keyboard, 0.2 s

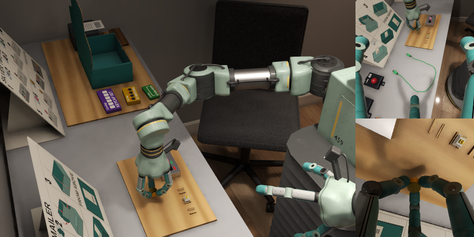R -64 986 894, 0 100 0, 28 0 -96, 18, tips 0 -18 146, 13 8 147, -15 8 147. L 226 697 611, -60 56 57, 55 -24 80, 142, tips 0 82 147, 71 -41 147, -71 -41 147. Base. Camera 1040, 0 63 78, 100 0 0

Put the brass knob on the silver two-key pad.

R> d5 r10 w43 x15
